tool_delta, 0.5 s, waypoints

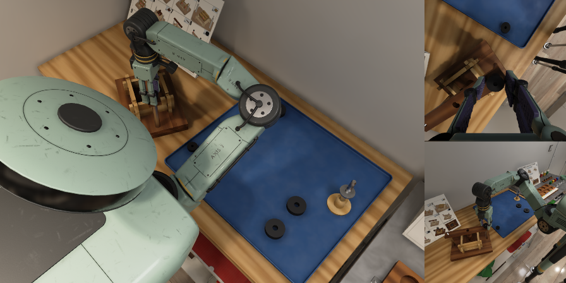R -164 850 773, 0 100 0, -29 0 -96, 41. Base. Camera 1046, 2 82 57, 100 -2 0

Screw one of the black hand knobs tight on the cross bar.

R499500500500500408500 B500500500
